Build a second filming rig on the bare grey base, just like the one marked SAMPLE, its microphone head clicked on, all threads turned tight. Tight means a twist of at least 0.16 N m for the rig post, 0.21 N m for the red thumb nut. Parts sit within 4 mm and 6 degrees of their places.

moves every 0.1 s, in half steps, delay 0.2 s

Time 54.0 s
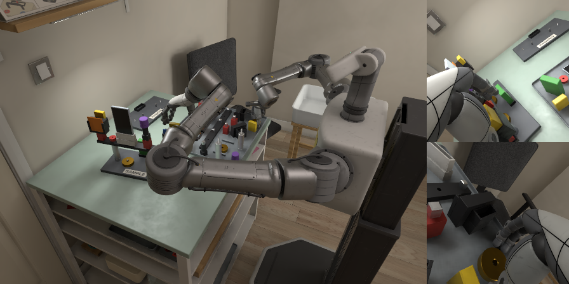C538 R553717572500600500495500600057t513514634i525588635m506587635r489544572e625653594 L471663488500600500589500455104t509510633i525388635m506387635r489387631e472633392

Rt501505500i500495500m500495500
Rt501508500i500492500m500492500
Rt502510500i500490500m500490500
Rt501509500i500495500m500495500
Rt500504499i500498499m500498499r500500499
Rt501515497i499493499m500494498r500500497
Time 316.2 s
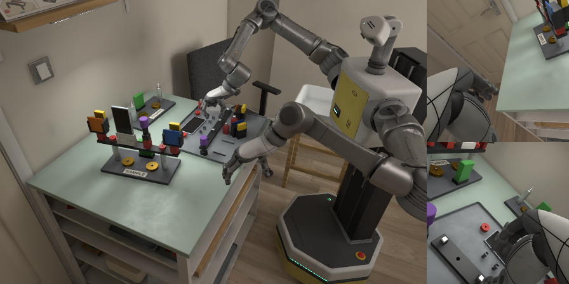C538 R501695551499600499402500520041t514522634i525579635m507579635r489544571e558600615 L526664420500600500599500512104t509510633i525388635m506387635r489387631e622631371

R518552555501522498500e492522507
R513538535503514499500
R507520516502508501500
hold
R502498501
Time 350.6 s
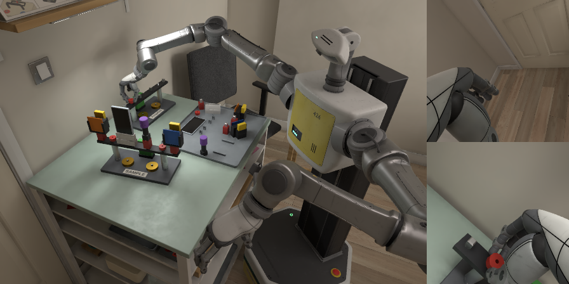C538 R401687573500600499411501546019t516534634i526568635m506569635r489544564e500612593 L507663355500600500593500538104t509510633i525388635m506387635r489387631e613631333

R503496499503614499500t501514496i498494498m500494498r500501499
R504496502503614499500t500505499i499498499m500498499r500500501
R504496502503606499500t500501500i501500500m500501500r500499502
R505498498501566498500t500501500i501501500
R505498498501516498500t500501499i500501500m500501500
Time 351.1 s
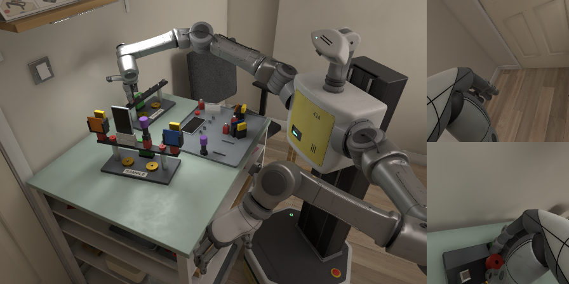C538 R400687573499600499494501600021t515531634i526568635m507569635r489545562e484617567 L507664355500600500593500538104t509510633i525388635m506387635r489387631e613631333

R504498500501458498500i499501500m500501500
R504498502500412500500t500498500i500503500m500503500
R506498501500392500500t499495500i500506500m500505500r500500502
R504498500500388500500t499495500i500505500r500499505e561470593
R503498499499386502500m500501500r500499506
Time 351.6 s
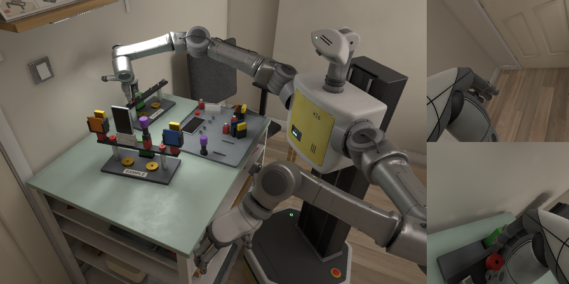C538 R401687573501600500472500596026t515530634i526571635m507573635r489545563e490612578 L507664355500600500593500538104t509510633i525388635m506387635r489387631e613631333

R503498499497388501500t500502500i499498500m500498500r500499506
R503498499497394501500t501505500i499495500m500495500
R502498501497400501500m500495500
R501496503498430504500t501504500i500495500m500495500
R500496504498468504500t500503500m500501500
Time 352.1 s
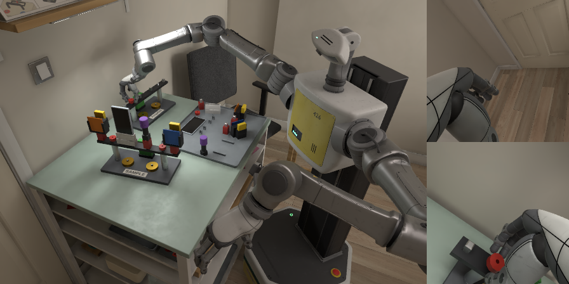C538 R401687572501600501404501528027t515529634i525572635m507573635r489543571e504615599 L507663355500600500593500538104t509510633i525388635m506387635r489387631e613631333

Rt500501500i500499500m500499500
Rt502519494i499492497m500490496r500500498
Rt504534486i498484494m499482492r500500497
Rt504537483i497482493m499482491r500500497
R503498499500526500500t504535485i497483494m499483493r500500497
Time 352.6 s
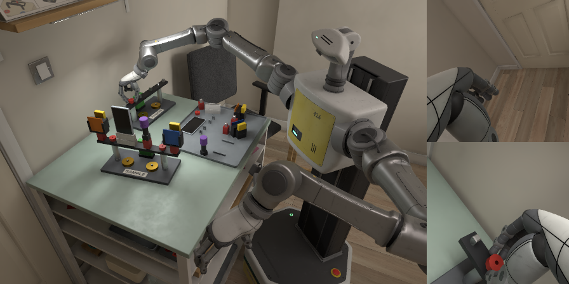C538 R401687573500600500400500505020t516532634i525568635m507569635r489543570e506617601 L507664355500600500593500538104t509510633i525388635m506387635r489387631e613631333

R503498499500564500500t503533486m499484493r500500497e475470459
R503496499500590500500t503530488i498484495m499485494r500500497
R501496498501604498500t502526490i498486496m500486495r500501497
R502498501503612499500t501522492i498488496m500488495r500501497
R502498501503616499500t501519494i498491497m500490496r500501497
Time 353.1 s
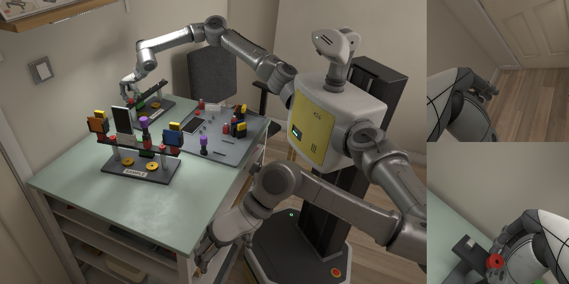C538 R401687573500600499414501551018t516533633i526567635m506568635r489543565e499611591 L507664355500600500593500538104t509510633i525388635m506387635r489387631e613631333

R503496499503616499500t501512497i499494498m500494498r500500499
R504498500503614499500t500503499i500499500m500499500r500499501
R504498500503596499500t500501499i500501500m500501500r500499502
R505498498501552498500t500501499
R505498498501498498500t500501500i500501500m500501500
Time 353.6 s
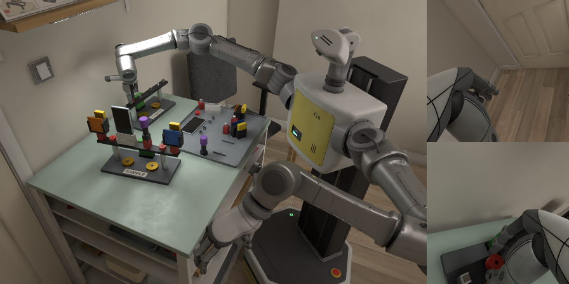C538 R401687573499600500500500600021t515531634i526568635m507569635r489544563e483618566 L507664355500600500593500538104t509510633i525388635m506387635r489387631e613631333

R504496502501442498500t500499500i500501500m500501500e526462539
R504496502500404500500t499497500i500504500m500504500
R504498500500390500500t499495500i500506500m500506500r500500503
R504498500499386502500i500504500m500504500r500500505
R503498499497386501500t500498500m500501500r500500505
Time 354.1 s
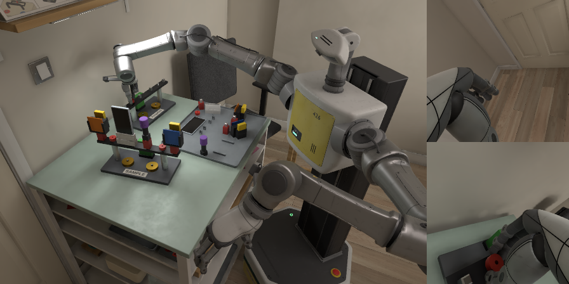C538 R401687573501600500466500594028t515529634i526572635m507573635r489543564e491611578 L507663355500600500593500538104t509510633i525388635m506387635r489387631e613631333

R503498499497390501500t500503501i499496500m500496500r500500505
R503498499497394501500t501504501i499495500m500495500r500500503
R504498502499406502500t501504500i500495500m500495500
R500496504498442504500t501505500i500496500m500499500
R501496503t501511497i499495498m500495498r500500499
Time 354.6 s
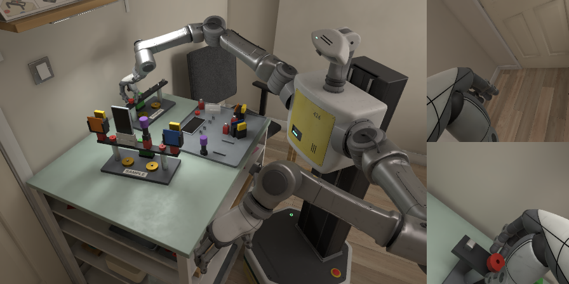C538 R401687572502600501403501522027t515529635i525571636m507572636r489543571e505615599 L507663355500600500593500538104t509510633i525388635m506387635r489387631e613631333

R503496499t502525491i498489496m499489495r500500497
Rt504537483i497483493m499483492
R503496499499506502500t503531487i498485494m499486494r500500497
R501496498500538500500t503533486i498482494m500485494r500500497e483478473
R501496498500574500500t503533485m500484493r500500497
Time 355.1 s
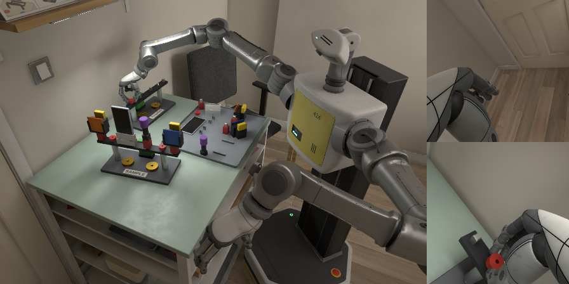C538 R401687573500600500400500506019t516534633i525568635m506569634r489543569e506616601 L507664355500600500593500538104t509510633i525388635m506387635r489387631e613631333

R501494498500596500500t503531487i497483494m500485494r500500497
R501496498502608501500t502527489i497485495m500487495r500501497
R500496500503612499500t501524492i497487496m500489496r500501497
R502494501503614499500t501520494i498490497m500491497r500501497e429508388
R502496501503614499500t500510497i499495498m499496498r500499500
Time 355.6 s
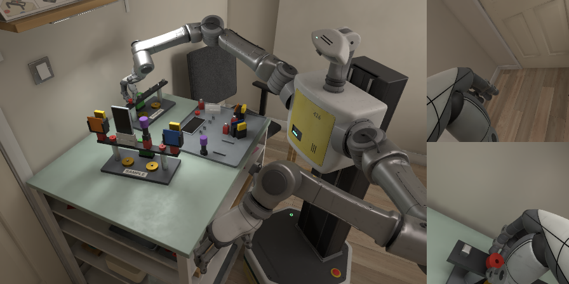C538 R401687573500600499432501573019t516534634i526568635m507569634r489544564e495611585 L507664355500600500593500538104t509510633i525388635m506387635r489387631e613631333

R502496501503614499500t500501500i500501500m499500500r500499502
R504496500503586499500t500501499m500501500
Rt500501499i500501500
R504496500501480498500i500501500m500501500
R504496502501428498500t500500499i500502500m500501500
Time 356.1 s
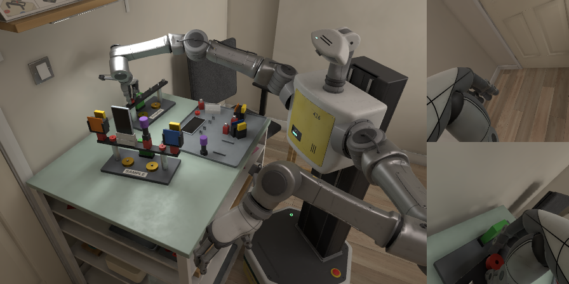C538 R400687573499600500514500599023t515531634i526569635m507570635r489544564e482619563 L507664355500600500593500538104t509510633i525388635m506387635r489387631e613631333

R505496503500398500500t499496500i500505500m500505500r500500501
R506498501499388502500t499495500i500504500m500505500r500500504
R503500499499386502500t499495501m500503500r500500505
R501500498498386499500t500499500r500500506
R503498499498390499500t501504500i500496500m500496500e551516578
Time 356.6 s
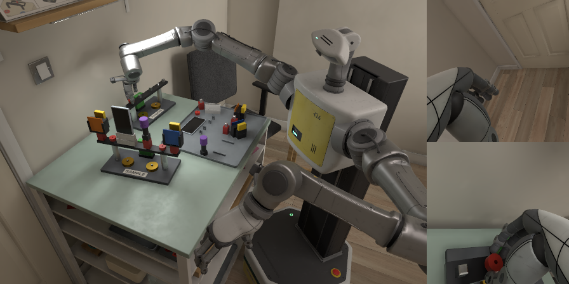C538 R401687573500600500443500582032t515527634i526574635m507575635r489543567e495610585 L507663355500600500593500538104t509510633i525388635m506387635r489387631e613631333

R504498500497400501500t501505500
R502496501496416503500i500495500m500495500
R500496504498450504500t500503500i500496500m501500500
R501496503t500503500m500501500
Rt500502500i499499500m500499500
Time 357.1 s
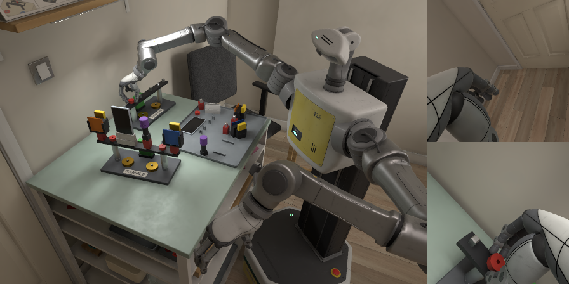C538 R401687573501600501400501508024t515530634i526570635m507571635r489543572e505616600 L507663355500600500593500538104t509510633i525388635m506387635r489387631e613631333

Rt501518495i498492497m499490497r500500497
Rt502524492i498488496m499487495
R503498499498510499500t501518494i499491497m500492497r500500497
R503498499498546499500t501520493i498490497m500492497r500500497
R503498499500578500500t502523492i498488496m500490496r500500497
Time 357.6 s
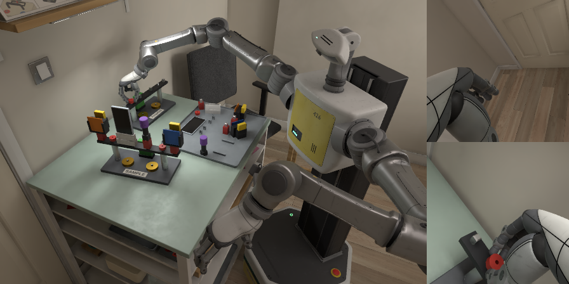C538 R401687573500600500400500506019t516533634i526568635m506569634r489543569e506616601 L507664355500600500593500538104t509510633i525388635m506387635r489387631e613631333

R503496499502598501500t502525491i498487496m499489496r500500497e454468429
R503496499503608499500t502527489i498486495m499487495r500500497
R502496501503614499500t502528488i497485494r500501497
R502496501503616499500t502525491i497486495
R502496501503614499500t501511497i499494498m500495498r500500501
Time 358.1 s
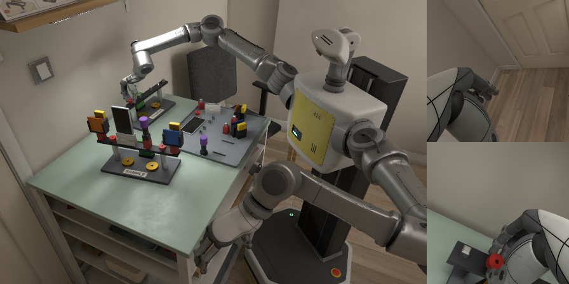C538 R401687573500600499434501575019t516534633i526568635m506569634r489544564e494610584 L507664355500600500593500538104t509510633i525388635m506387635r489387631e613631333

R504496502503610499500t500501500i501501500m500501500
R505498498501576498500t500501500
R505498498501528498500t500501499i500502500m500502500
R506498501501468498500t500500499m500501500
R504496502502420501500t500498500i499502500m500502500e539448562
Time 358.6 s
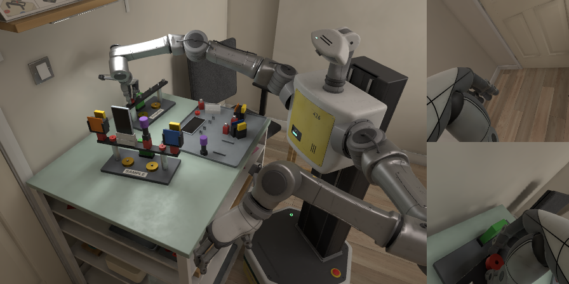C538 R401687573500600500513500599023t515531634i527569635m506570635r489544565e482619564 L507664355500600500593500538104t509510633i525388635m506387635r489387631e613631333

R504496502500396500500t499497500i500504500m500503500
R504498500500388500500i500503500m500502500
R503498499499386502500i500503500r500500502
R503498499497386501500t500500501i499500501m501500501r500500507
R504498500498394499500t500503501i499496501m501497501
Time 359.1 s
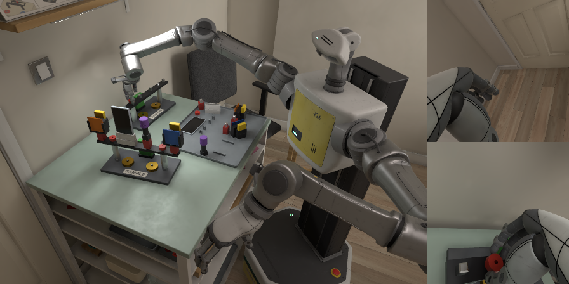C538 R401687573501600501439500579029t515528634i526573635m506573635r489544565e496610586 L507663355500600500593500538104t509510633i525388635m506387635r489387631e613631333

R504498500497400501500t501504500m501496500r500500504
R502496501498422504500t500503500i500497500m500498500
R501496503498458504500t501509498i500495498m500495498r500500499
R502496501t502521493i499489496m499490496r500500497
Rt503532487i498484494m499485493
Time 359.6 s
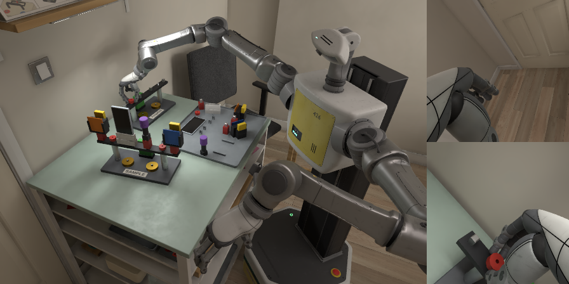C538 R401687573501600501400500508024t515531634i526570636m507571636r489544571e505616601 L507663355500600500593500538104t509510633i525388635m506387635r489387631e613631333

Rt503531487r500500497
Rt503531487i497484495m500485494r500500497
R501496498500516500500t503530488m500486494r500500497
R501496498500552500500t503528489i497486495m500487495r500500497e478474465
R501496498500584500500t502525491i498488496m499489496r500501497
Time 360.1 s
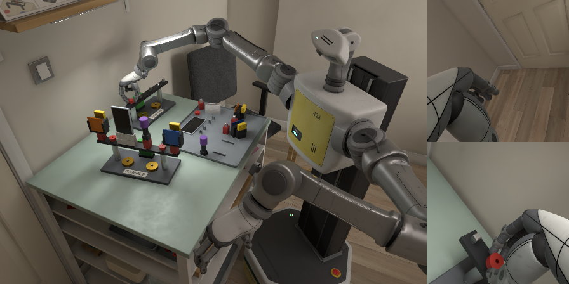C538 R401687573500600500400500507019t516534634i526568635m507569635r489544567e505616600 L507663355500600500593500538104t509510633i525388635m506387635r489387631e613631333

R501496498502602501500t501521493i498490497m499491497r500501497
R501496498502610501500t501518494i498491497m499492497r500501497
R502496501503614499500t501516495i499492497m500493497e432498394
R502496501503616499500t500511497i499494498m500495498
R502496501503614499500t500504499i500498500m500498500r500500501
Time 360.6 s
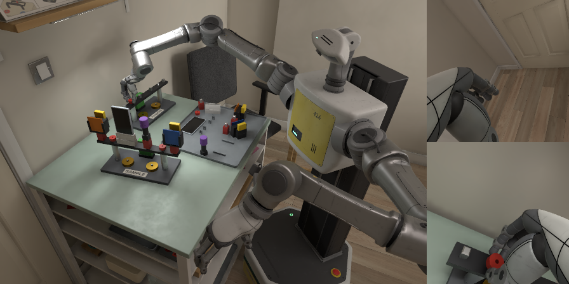C538 R401687573500600499437501578019t516533634i525568635m506569635r489545562e494610582 L507664355500600500593500538104t509510633i525388635m506387635r489387631e613631333

R504496500503606499500t500501500i500501500m500501500
R505496498503566499500t500501500i500501500
R504498500501516498500t500501500i500501500m500501500
R505498503501458498500t500500499i499501500m500501500
R505498503500414500500t500498499i499503500m500503500
